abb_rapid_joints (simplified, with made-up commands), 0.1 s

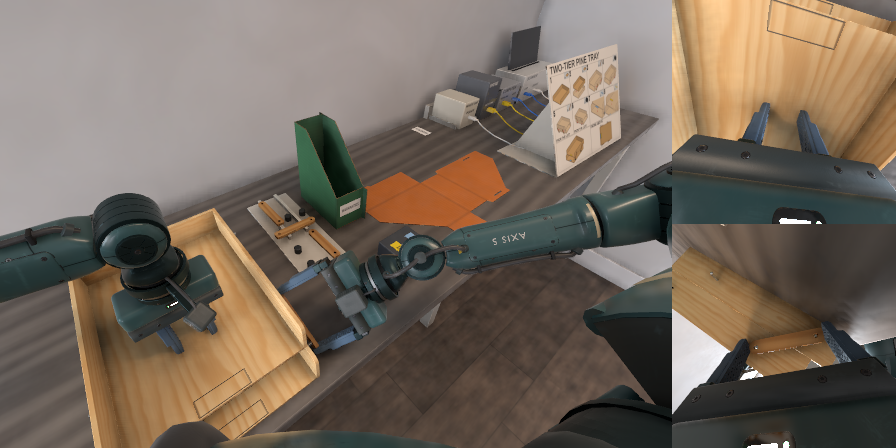R joints 73 65 -107 122 -66 15 72, 374 -94 57, 21 82 -53, -68 -27 -69, 100. L joints 83 28 -92 107 82 -86 94, 402 65 72, 0 0 -100, -25 97 0, 39. Torso joints 343. Base. Head -23 42. Camera 105 -33 498, 68 -30 -67, -40 -92 0
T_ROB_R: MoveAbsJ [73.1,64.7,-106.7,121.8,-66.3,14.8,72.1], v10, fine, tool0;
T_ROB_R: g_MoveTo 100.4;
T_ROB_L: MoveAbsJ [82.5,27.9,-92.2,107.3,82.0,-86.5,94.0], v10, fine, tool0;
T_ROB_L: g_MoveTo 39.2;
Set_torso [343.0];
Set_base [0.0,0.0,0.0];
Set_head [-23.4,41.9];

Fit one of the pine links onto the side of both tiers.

T_ROB_R: MoveAbsJ [72.1,64.7,-106.1,121.6,-65.3,14.3,71.3], v40, fine, tool0;
T_ROB_R: g_MoveTo 90.8;
T_ROB_L: MoveAbsJ [81.8,28.0,-92.8,107.0,81.4,-85.7,93.7], v40, fine, tool0;
T_ROB_L: g_MoveTo 39.1;
